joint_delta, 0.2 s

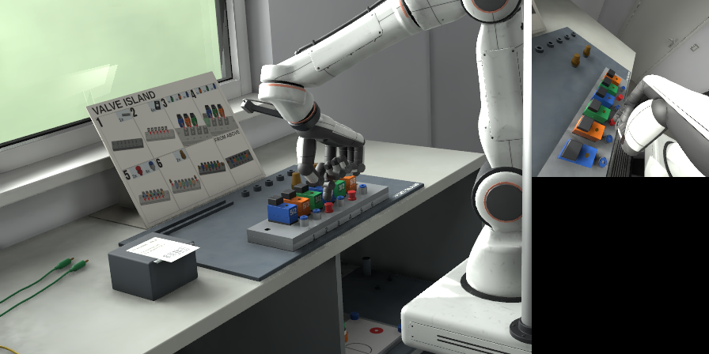R joints -20 -2 120 -64 98 96, 453 1 80, 0 -1 -100, -8 -100 1, 0, tips 30 62 114, 25 68 177, 8 62 106, -14 57 94, -31 55 85. Torso joints 403. Base. Camera -564 1422 656, 61 -74 -29, -78 -62 -8

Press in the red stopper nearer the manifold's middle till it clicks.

R498506507505486515500t500500500i500500500m500500501r500500500l500500501 B500500500
